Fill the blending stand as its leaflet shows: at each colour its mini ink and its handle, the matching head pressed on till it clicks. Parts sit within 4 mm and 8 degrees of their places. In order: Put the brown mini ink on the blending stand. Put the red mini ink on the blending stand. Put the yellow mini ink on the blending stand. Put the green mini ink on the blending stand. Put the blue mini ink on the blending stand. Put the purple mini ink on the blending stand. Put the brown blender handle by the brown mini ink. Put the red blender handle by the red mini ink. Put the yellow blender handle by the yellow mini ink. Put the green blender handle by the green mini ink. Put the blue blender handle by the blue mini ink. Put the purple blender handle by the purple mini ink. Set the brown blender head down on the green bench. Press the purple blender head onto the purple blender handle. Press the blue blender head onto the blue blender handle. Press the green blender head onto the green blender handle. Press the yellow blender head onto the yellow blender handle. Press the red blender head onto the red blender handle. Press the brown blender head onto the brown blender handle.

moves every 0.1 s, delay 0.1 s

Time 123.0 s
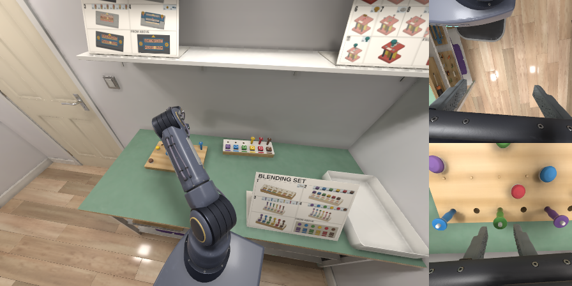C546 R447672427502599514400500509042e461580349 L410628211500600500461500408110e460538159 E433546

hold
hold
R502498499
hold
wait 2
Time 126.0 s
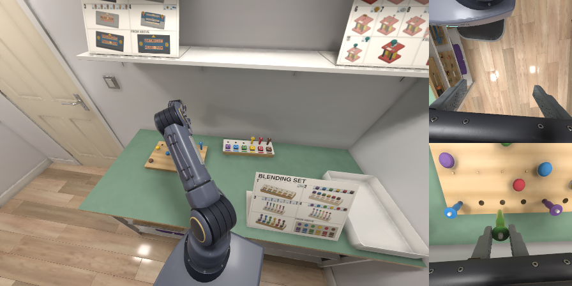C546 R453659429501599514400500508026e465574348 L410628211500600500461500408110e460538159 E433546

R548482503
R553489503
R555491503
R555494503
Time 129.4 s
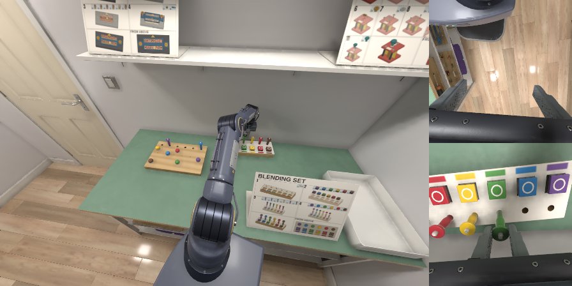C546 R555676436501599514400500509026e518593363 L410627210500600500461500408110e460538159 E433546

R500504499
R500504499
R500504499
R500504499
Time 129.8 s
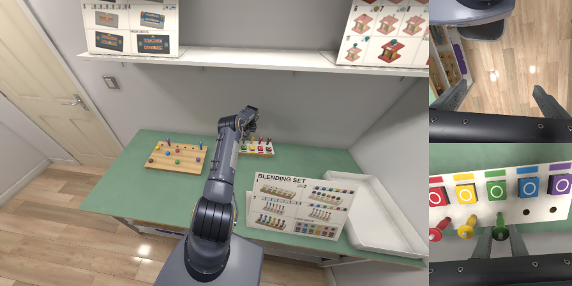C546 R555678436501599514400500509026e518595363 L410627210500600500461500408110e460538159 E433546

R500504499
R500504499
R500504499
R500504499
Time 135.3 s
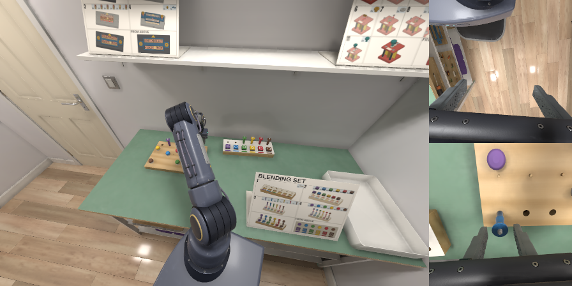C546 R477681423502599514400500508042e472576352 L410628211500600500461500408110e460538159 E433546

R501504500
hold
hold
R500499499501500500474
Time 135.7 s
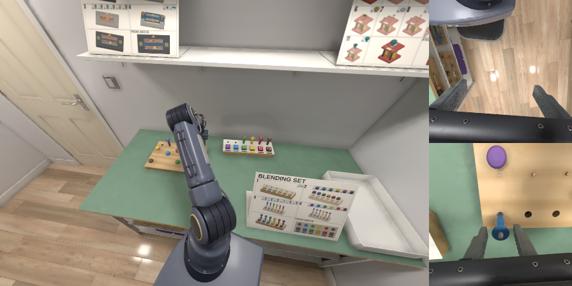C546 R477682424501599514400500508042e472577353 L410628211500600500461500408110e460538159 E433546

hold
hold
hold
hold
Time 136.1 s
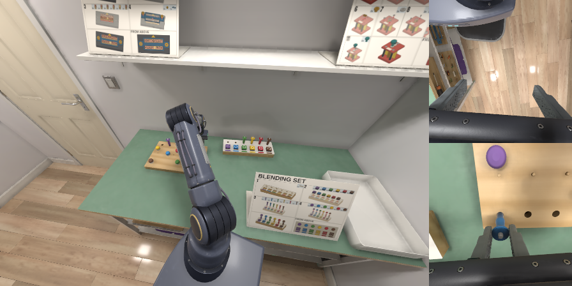C546 R477682424501599515400500508026e472577353 L410628211500600500461500408110e460538159 E433546

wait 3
R501489499
R501478499
R502464499
R507457500
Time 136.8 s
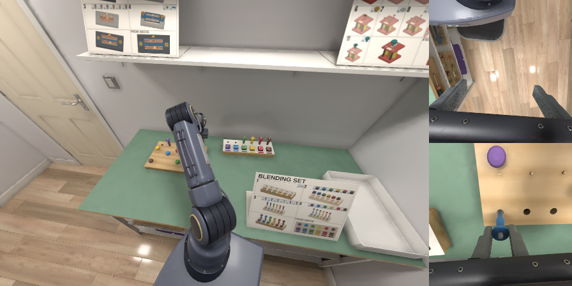C546 R477676424501599515400500508026e473572350 L410628211500600500461500408110e460538159 E433546

R520463503499500500500
R535474506
R545488509
R550495510
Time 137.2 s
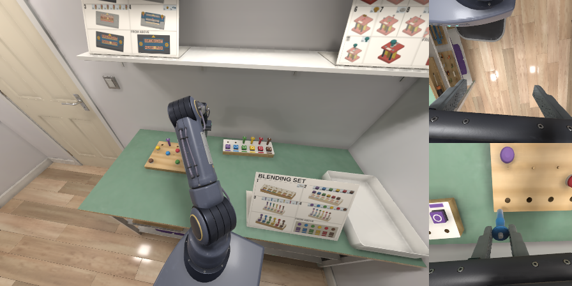C546 R487663426501599514400500508026e481567350 L410628211500600500461500408110e460538159 E433546

R550499510
R551499510
R551499509
R552499510
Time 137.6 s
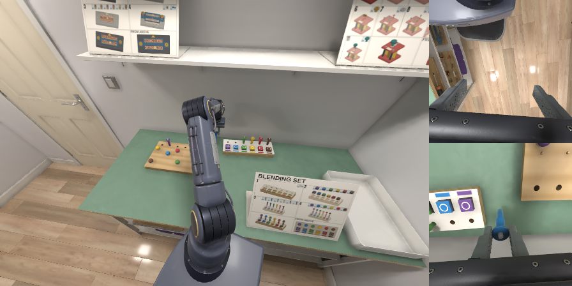C546 R508663431501599514400500508026e491571355 L410628211500600500461500408110e460538159 E433546

R551500510
R550502510
R548508509500500501500
R544513508
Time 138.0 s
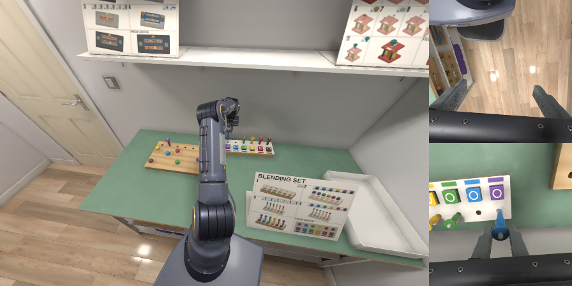C546 R530664435501599514400500508026e503580360 L410628211500600500461500408110e460538159 E433546

R530518505
R515518502
R505511500
hold
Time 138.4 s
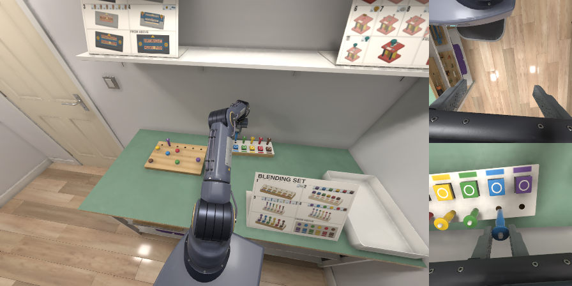C546 R540671438500599513400499508026e509587362 L410628210500600500461500408110e460538159 E433546

hold
hold
R499500499
R499502499500500499500
R499503499
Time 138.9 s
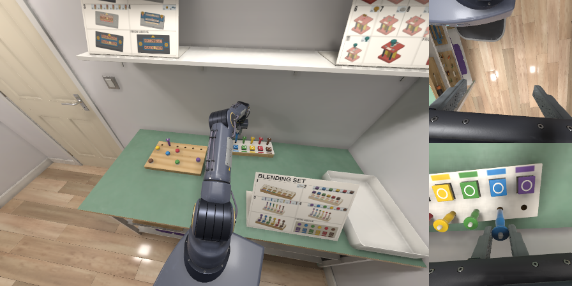C546 R540672438501599514400499508026e509588363 L410628210500600500461500408110e460538159 E433546

R500504499
R500504499
R500504499
R500504499
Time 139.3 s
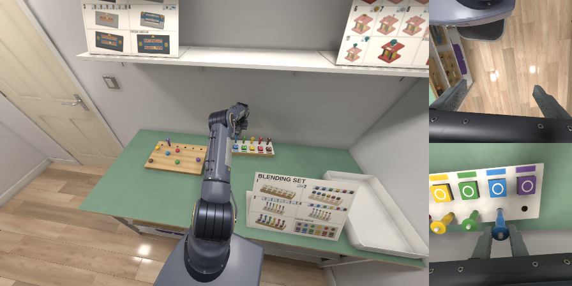C546 R540674438501599513400500508026e508589363 L410628210500600500461500408110e460538159 E433546

R500504499
R500504499
R500504499
R500504499
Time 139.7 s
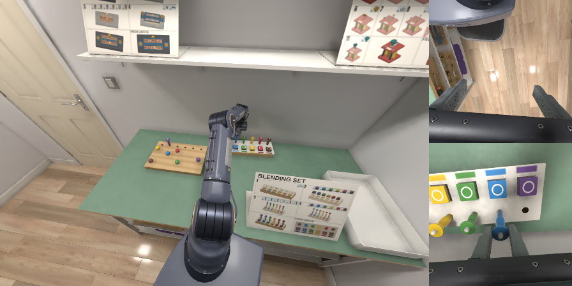C546 R540676438502599513400500508026e509590363 L410628210500600500461500408110e460538159 E433546

R500505499
R500504499
R500504499
R500504499
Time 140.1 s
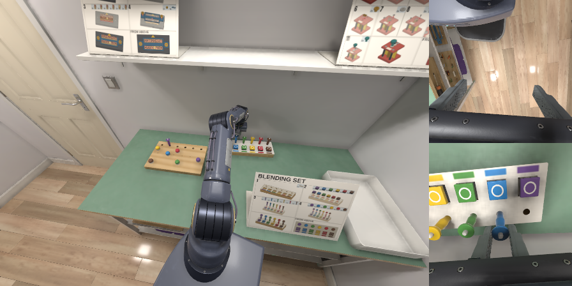C546 R540678438501599514400500508026e509591364 L410628210500600500461500408110e460538159 E433546

R500504499
R500504499
R500504499
R500503499
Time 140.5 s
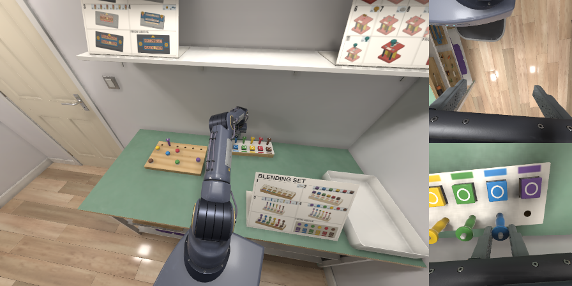C546 R540681438501599513400500508026e509593364 L410628210500600500461500408110e460538159 E433546

hold
hold
R500501499500500500516
hold
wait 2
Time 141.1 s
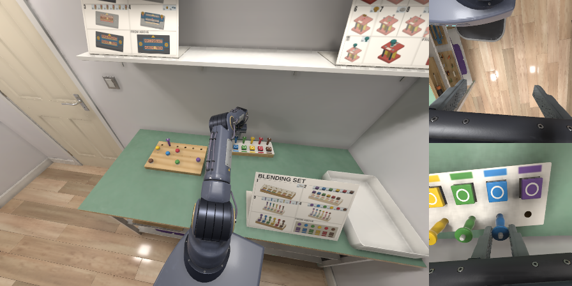C546 R540681438501599513400500508026e509593364 L410628211500600500461500408110e460538159 E433546

hold
hold
hold
hold
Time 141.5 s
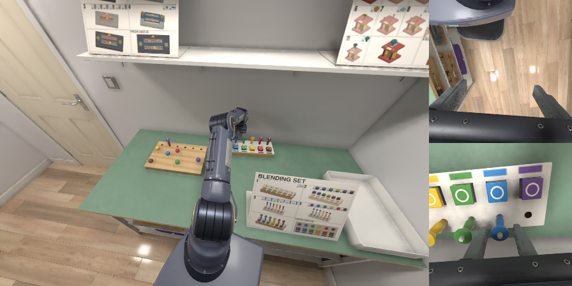C546 R540681438501599513400500508042e509593364 L410628210500600500461500408110e460538159 E433546

hold
hold
hold
hold
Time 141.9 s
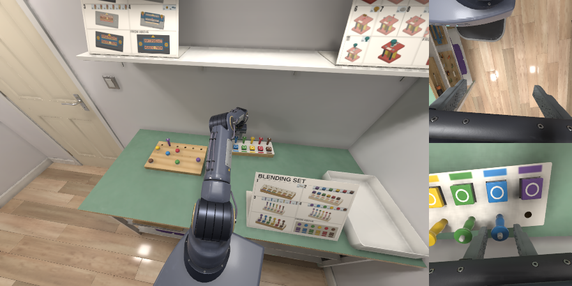C546 R540681438501599513400500508042e509593364 L410628210500600500461500408110e460538159 E433546

hold
R500497499e495501500
R500488499e496495498
R499478498e497488496
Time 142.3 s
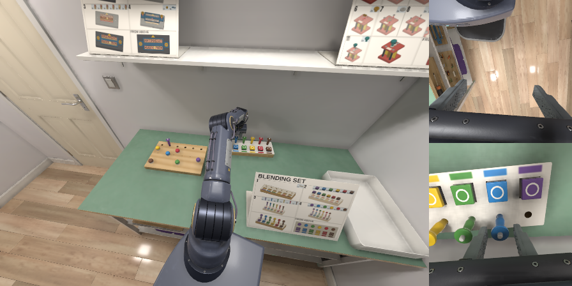C546 R540681438502599513400500508042e508592364 L410628210500600500461500408110e460538159 E433546

R494467498
R484462498501500500500
R468471497502500500500
R454484495502500500500
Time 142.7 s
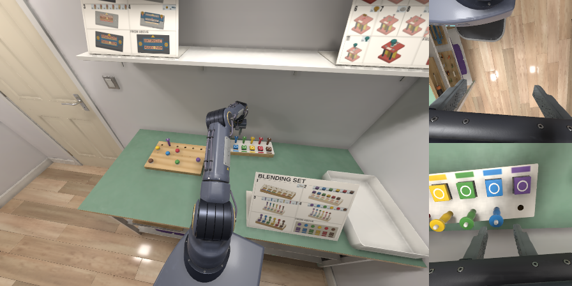C546 R536667438502599515400500508042e503582361 L410627210500600500461500408110e460538159 E433546

R446493495502500500500
R444495496503500500500
R447496496503500500500
R447497495502500500500
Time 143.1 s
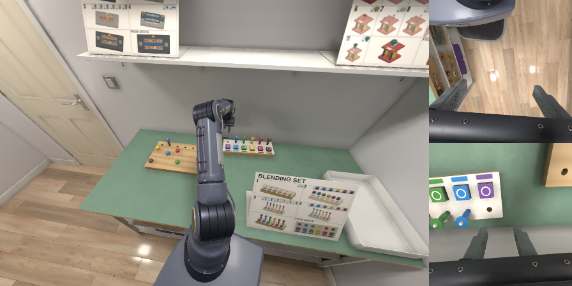C546 R513665436502598519400500508042e491574356 L410628211500600500461500408110e460538159 E433546

R444497495503500500500
R445498495503500500500
R446498495503500500500
R447499495502500500500
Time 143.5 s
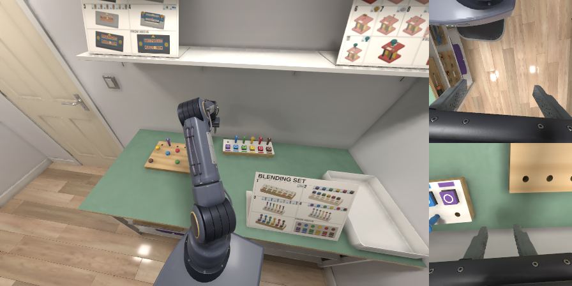C546 R490664434502597522400500508042e479571352 L410628211500600500461500408110e460538159 E433546

R446499495503500500500
R446499495503500500500e468504489
R445499495503500500500
R446500495503500500500
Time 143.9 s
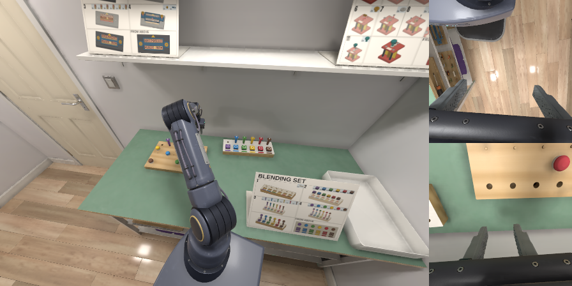C546 R466664433502597526400500509042e466572347 L410628211500600500461500408110e460538159 E433546

R446501495503500500500
R446501495503500500500
R445503495503500500500
R447505495
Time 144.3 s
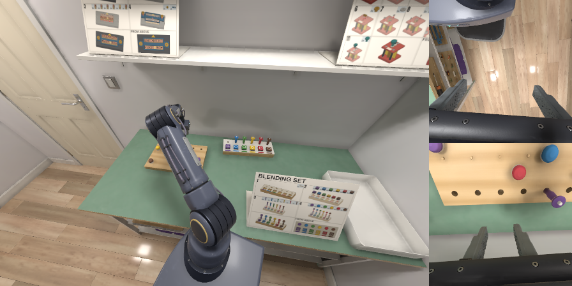C546 R443665431502595530400500509042e455577343 L410627211500600500461500408110e460538159 E433546

R448508496503500500500
R452510496503500500500
R464513496502499500500
R478514497
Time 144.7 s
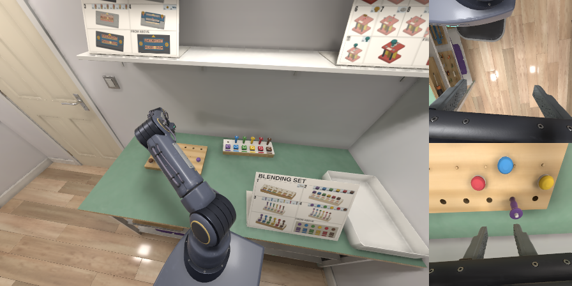C546 R421669430503594533400500509042e446587341 L410628211500600500461500408110e461538159 E433546

R491509499501500500500
hold
hold
hold
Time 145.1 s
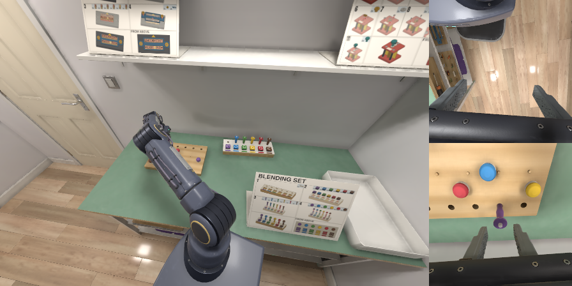C546 R418672429503594534400500508042e444590341 L410628211500600500461500408110e461538159 E433546

hold
hold
hold
R502499500
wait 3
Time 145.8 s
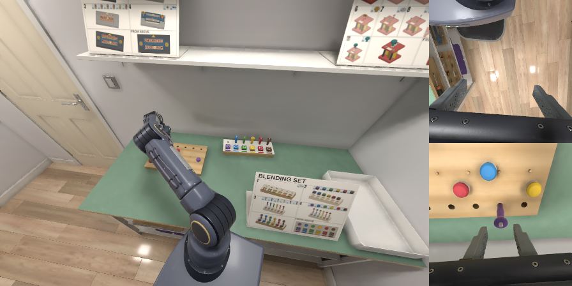C546 R418673430503594534400500508042e445590342 L410628211500600500461500408110e461538159 E433546

R501505501
R501511503
R501517505
R500517506
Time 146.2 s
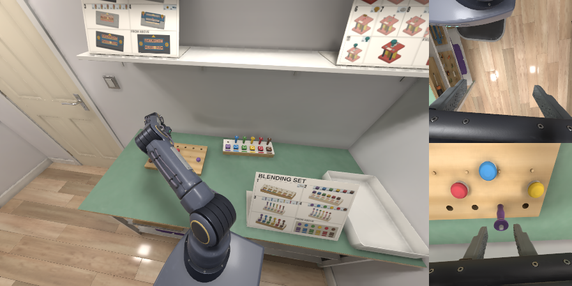C546 R418677431503594534400500508042e445594343 L410628211500600500461500408110e461538159 E433546

R501515505
R501510503
R501504501
hold
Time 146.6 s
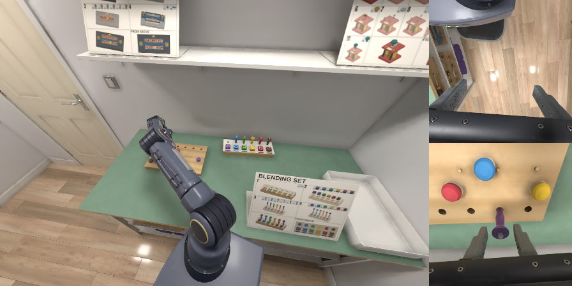C546 R418682433503594534400500509042e445599345 L410628211500600500461500408110e461538158 E433546

hold
R501499499500500501474
hold
R501499499500500500500
hold
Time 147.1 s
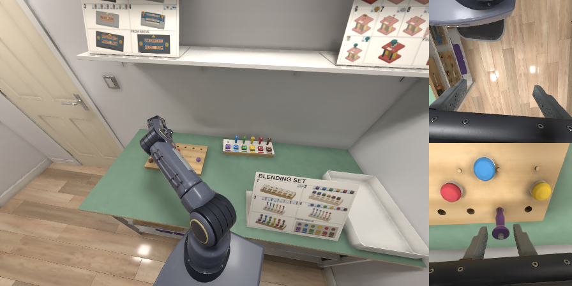C546 R418682433502594534400499509042e445599346 L410628211500600500461500408110e461538159 E433546

hold
hold
hold
hold
R501488499
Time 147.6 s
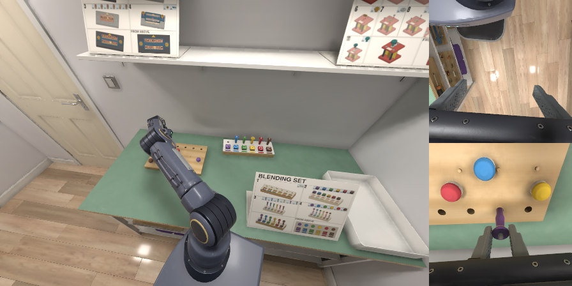C546 R418682433503594534400500508026e445599345 L410628211500600500461500408110e461538159 E433546

R501475499
R500460499
R504453500
R522464500
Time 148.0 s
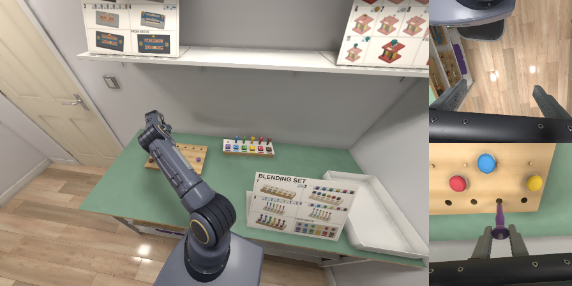C546 R418668433503594534400500508026e447590344 L410628211500600500461500408110e461538159 E433546

R543480501
R555492502e517472499
R556496503
R556498503
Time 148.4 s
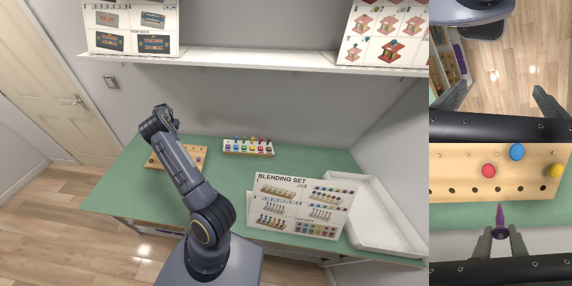C546 R438663434502594534400500508026e454578343 L410628211500600500461500408110e461538159 E433546

R556499502
R557498502
R557498502
R556499502
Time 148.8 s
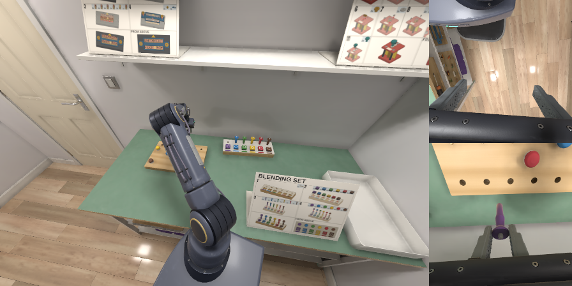C546 R463662436503594534400500508026e466571346 L410628211500600500461500408110e460538159 E433546

R554499502
R556499502
R556500502
R555500502
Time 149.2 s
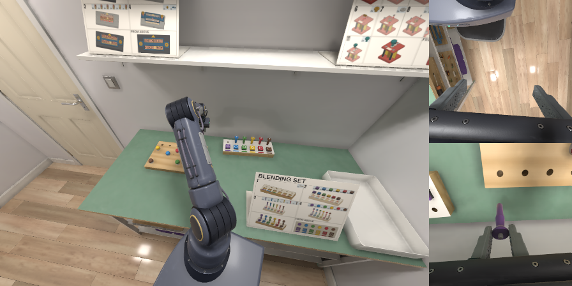C546 R486663437502594534400500508026e478568349 L410628211500600500461500408110e460538159 E433546

R557501502
R554502502
R556504502
R553507502e525509509
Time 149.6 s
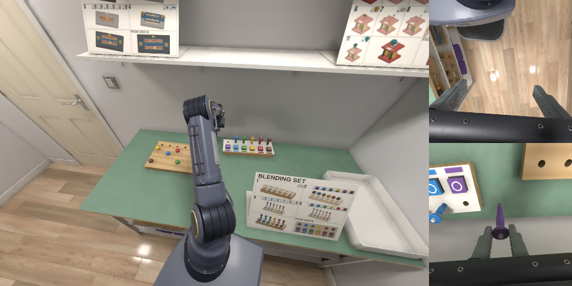C546 R509664438502594534400500508026e491569353 L410628211500600500461500408110e460538159 E433546

R551511501
R537514501
R523515500
R510509499
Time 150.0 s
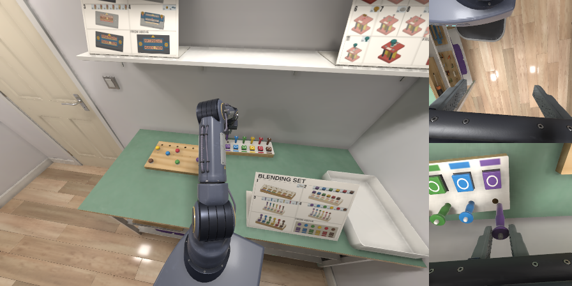C546 R525670439502594534400499508026e499574357 L410628211500600500461500408110e460538159 E433546

hold
hold
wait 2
R499499499
hold
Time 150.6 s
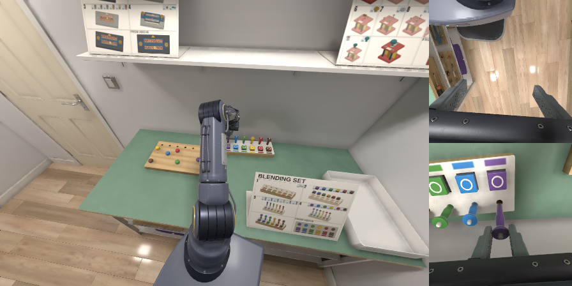C546 R526671439503594534400500508026e500575357 L410628211500600500461500408110e460538159 E433546

hold
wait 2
R500501498
R500503498
R500504498
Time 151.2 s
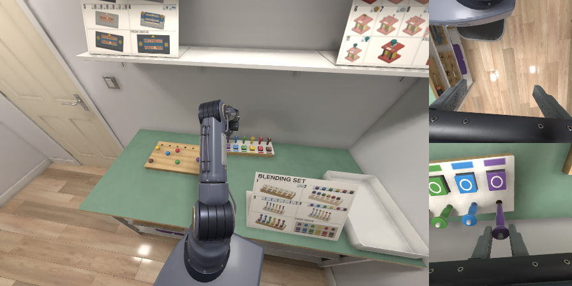C546 R526672439503594534400500508026e500575357 L410628211500600500461500408110e460538159 E433546

R500503498
R501503498
R501504499
R500504499
